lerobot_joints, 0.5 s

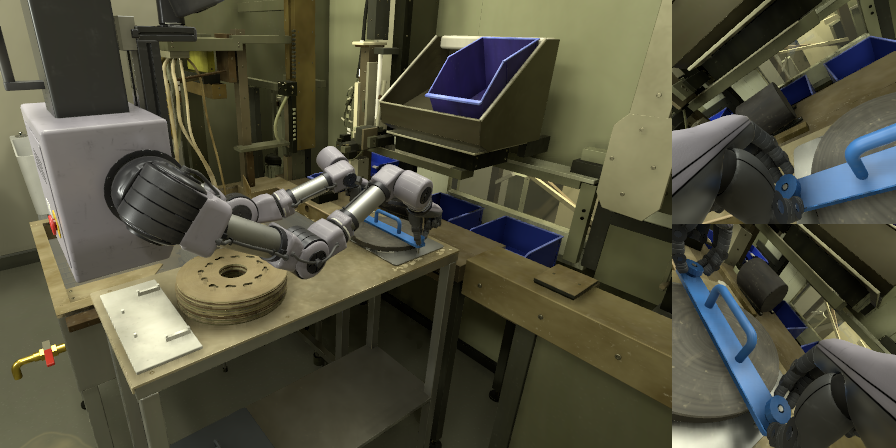R joints 50 -10 64 6 -72 -22, 736 -132 56, 14 0 -99, 88 45 12, 23, tips 13 28 124, 22 67 125, 5 64 125, -11 40 63, -27 37 58. L joints 49 -19 58 -31 -67 28, 738 123 58, 13 0 -99, -95 -27 -13, 23, tips 16 -28 124, 22 -66 125, 5 -66 125, -11 -40 64, -27 -38 58. Torso joints 419. Base. Camera -131 -846 578, 57 72 -41, 79 -61 2
{"right_j1.pos": 50.5, "right_j2.pos": -10.4, "right_j3.pos": 63.8, "right_j4.pos": 5.6, "right_j5.pos": -72.2, "right_j6.pos": -22.3, "right_grip.pos": 24, "right_thumb_x.pos": 13.3, "right_thumb_y.pos": 27.5, "right_thumb_z.pos": 123.6, "right_index_x.pos": 22.2, "right_index_y.pos": 66.6, "right_index_z.pos": 125.2, "right_middle_x.pos": 5.0, "right_middle_y.pos": 64.0, "right_middle_z.pos": 124.6, "right_ring_x.pos": -11.3, "right_ring_y.pos": 39.8, "right_ring_z.pos": 63.0, "right_little_x.pos": -27.0, "right_little_y.pos": 37.3, "right_little_z.pos": 57.6, "left_j1.pos": 49.3, "left_j2.pos": -18.8, "left_j3.pos": 57.5, "left_j4.pos": -30.6, "left_j5.pos": -67.1, "left_j6.pos": 27.8, "left_grip.pos": 24, "left_thumb_x.pos": 16.5, "left_thumb_y.pos": -27.7, "left_thumb_z.pos": 124.0, "left_index_x.pos": 22.2, "left_index_y.pos": -66.0, "left_index_z.pos": 125.2, "left_middle_x.pos": 5.0, "left_middle_y.pos": -66.3, "left_middle_z.pos": 125.3, "left_ring_x.pos": -11.3, "left_ring_y.pos": -39.9, "left_ring_z.pos": 64.0, "left_little_x.pos": -27.1, "left_little_y.pos": -37.8, "left_little_z.pos": 57.6, "t1.pos": 419.2, "forward.pos": 0.0, "left.pos": 0.0, "turn_left.pos": 0.0}

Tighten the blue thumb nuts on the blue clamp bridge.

{"right_j1.pos": 51.9, "right_j2.pos": -20.0, "right_j3.pos": 49.5, "right_j4.pos": -42.6, "right_j5.pos": -70.7, "right_j6.pos": 51.8, "right_grip.pos": 7, "right_thumb_x.pos": 16.7, "right_thumb_y.pos": 36.1, "right_thumb_z.pos": 122.2, "right_index_x.pos": 22.2, "right_index_y.pos": 60.8, "right_index_z.pos": 124.1, "right_middle_x.pos": 5.0, "right_middle_y.pos": 60.8, "right_middle_z.pos": 123.5, "right_ring_x.pos": -11.4, "right_ring_y.pos": 39.9, "right_ring_z.pos": 59.5, "right_little_x.pos": -27.0, "right_little_y.pos": 37.3, "right_little_z.pos": 54.8, "left_j1.pos": 56.0, "left_j2.pos": -7.3, "left_j3.pos": 56.4, "left_j4.pos": 19.5, "left_j5.pos": -76.7, "left_j6.pos": -42.1, "left_grip.pos": 8, "left_thumb_x.pos": 14.6, "left_thumb_y.pos": -36.4, "left_thumb_z.pos": 121.8, "left_index_x.pos": 22.2, "left_index_y.pos": -62.0, "left_index_z.pos": 124.2, "left_middle_x.pos": 5.0, "left_middle_y.pos": -60.8, "left_middle_z.pos": 123.4, "left_ring_x.pos": -11.4, "left_ring_y.pos": -39.9, "left_ring_z.pos": 59.2, "left_little_x.pos": -27.1, "left_little_y.pos": -37.8, "left_little_z.pos": 54.8, "t1.pos": 419.2, "forward.pos": 0.1, "left.pos": 0.0, "turn_left.pos": 0.0}
